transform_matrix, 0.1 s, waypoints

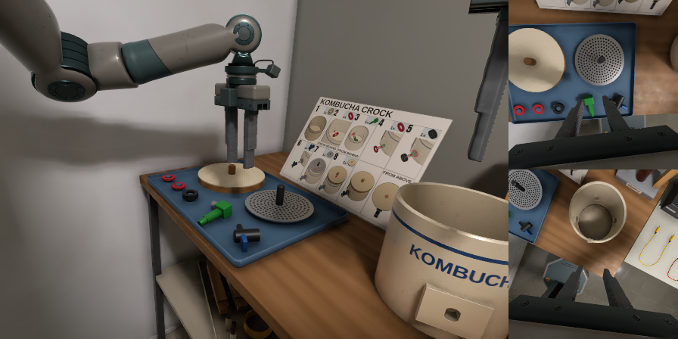R 522 -140 295, 1 -3 -100, 25 -97 3, 48. L 577 314 146, 0 -5 -100, 4 -100 5, 45. Base. Camera 174 -165 355, 64 68 -35, 74 -67 6
right matrix: 0.969 0.246 0.013 0.522 0.247 -0.969 -0.031 -0.140 0.004 0.033 -0.999 0.295; gripper: 0.048
left matrix: 0.999 0.035 0.003 0.577 0.035 -0.998 -0.046 0.314 0.002 0.046 -0.999 0.146; gripper: 0.045
base: 0.000 0.000 0.000

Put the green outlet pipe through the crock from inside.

right matrix: 0.865 0.500 0.028 0.579 0.501 -0.865 -0.029 -0.066 0.010 0.039 -0.999 0.260; gripper: 0.036
left matrix: 0.998 0.068 -0.006 0.511 0.068 -0.996 -0.056 0.327 -0.010 0.055 -0.998 0.099; gripper: 0.034
base: 0.000 -0.001 0.000
